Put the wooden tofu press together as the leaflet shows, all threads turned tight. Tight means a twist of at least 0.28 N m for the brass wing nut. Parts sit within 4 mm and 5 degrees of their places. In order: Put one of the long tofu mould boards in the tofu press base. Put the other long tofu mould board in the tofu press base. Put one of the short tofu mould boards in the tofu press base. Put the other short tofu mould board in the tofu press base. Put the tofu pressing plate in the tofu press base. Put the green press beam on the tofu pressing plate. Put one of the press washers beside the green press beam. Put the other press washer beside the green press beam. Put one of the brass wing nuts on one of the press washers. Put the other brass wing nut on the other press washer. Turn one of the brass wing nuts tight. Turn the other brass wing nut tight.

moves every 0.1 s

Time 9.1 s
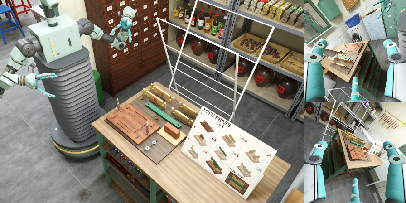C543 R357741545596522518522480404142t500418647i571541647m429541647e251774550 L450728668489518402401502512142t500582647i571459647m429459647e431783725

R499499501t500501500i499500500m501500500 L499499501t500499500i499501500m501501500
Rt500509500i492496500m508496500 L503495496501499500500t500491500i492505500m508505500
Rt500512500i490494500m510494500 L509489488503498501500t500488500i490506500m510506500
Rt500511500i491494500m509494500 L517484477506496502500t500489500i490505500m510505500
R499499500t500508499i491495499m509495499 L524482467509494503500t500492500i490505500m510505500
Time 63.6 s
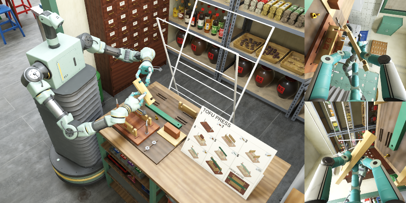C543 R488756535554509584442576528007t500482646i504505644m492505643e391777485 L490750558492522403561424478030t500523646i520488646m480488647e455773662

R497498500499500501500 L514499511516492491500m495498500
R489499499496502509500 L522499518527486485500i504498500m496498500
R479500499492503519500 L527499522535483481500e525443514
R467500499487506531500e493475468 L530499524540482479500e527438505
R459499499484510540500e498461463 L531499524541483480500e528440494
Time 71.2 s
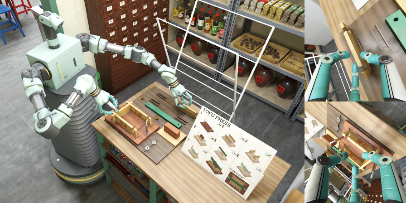C543 R448757505552585504438535570040t500472647i524514646m476514647e378731451 L556789547550582472432517429031t500523646i520488646m480488646e477738614

R499498501 L508513495t500497501i497502501
R499498501 Lt500498499i498502499m503502499
L501503499t500493497i492505496m509505496
Lt500497499i497502499m502501499
L498499501t500493498i492504497m507504497
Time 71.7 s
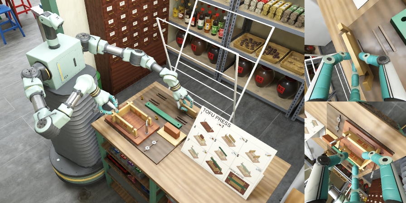C543 R448756505552585504438535570040t500472647i524514646m476514647e378731451 L559793546550582472432518429018t500518645i515491645m486492644e475739609

Lt500490496i488508494m510506495
Lt500488494i486509492m512507493
Lt500488495i489509494
L498497502t500487494i494508496m506507496
L498493502i497508497m505507497
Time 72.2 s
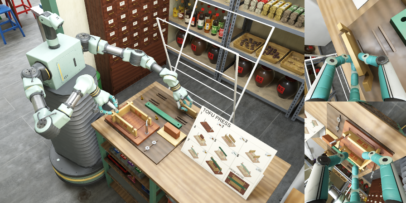C543 R448757505552585504438535571040t500472647i524514646m476514647e378731451 L559793546550582472432517429008t500516645i507492642m492493642e476739609

L498487502
L498475501i497509497m505508496
L498465501
L498457501
L497457501m503508497
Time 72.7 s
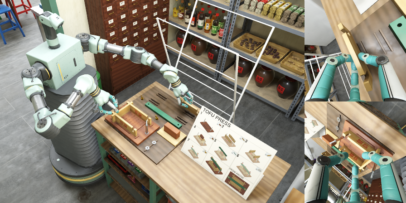C543 R448756505552585504438535570040t500472647i524514646m476514647e378731451 L559783546551582472432518429008t500517645i508494643m493494642e477734611

L497468501
L498482501t500486493i497508497m502509497
hold
hold
Li499508497m502509497
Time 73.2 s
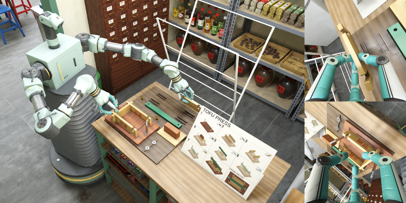C543 R448757505552585504438535570040t500472647i524514646m476514647e378731451 L559776546550582472432518429008t500517646i507494643m493495642e477729611

hold
hold
Li499508498m501509497
L497498502
hold
